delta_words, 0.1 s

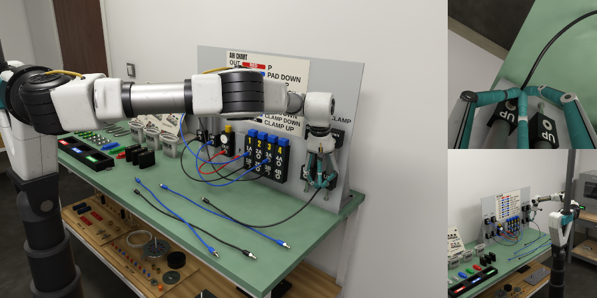R 329 533 983, 17 97 18, -74 0 68, 0, tips 0 -9 200, 8 3 202, 2 0 199. Base. Camera 668, 1 38 92, 100 -1 0

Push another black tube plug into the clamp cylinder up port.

R down 1 tipaway 0 close 1t500504498i490496494m500499498 B500500500
